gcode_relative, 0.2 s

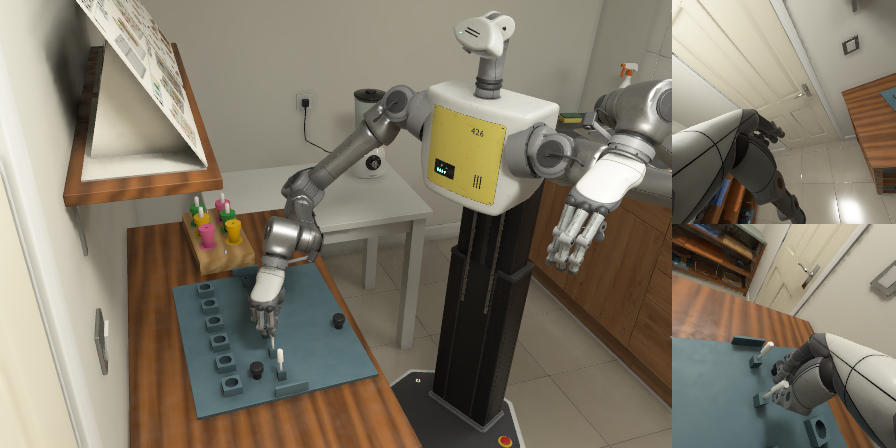R 652 -129 961, 0 0 -100, 88 47 0, 6, tips 17 39 134, 26 62 135, 7 60 135, -11 44 65. L 510 484 1426, 0 0 -100, -100 0 0, 104, tips 9 10 133, 25 -112 135, 7 -113 135, -11 -113 131. Base. Camera 1328 794 1901, -60 -63 -49, -73 68 2

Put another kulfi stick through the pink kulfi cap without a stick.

T1 G91 G1 X-1.4 Y-3.9 Z25.6 A0.0 B0.0 C-0.5 S0.0
T1 M100 (thumb) -0.1 -1.5 0.2
T1 M100 (index) 0.7 1.1 1.4
T1 M100 (ring) 0.0 1.0 -1.2
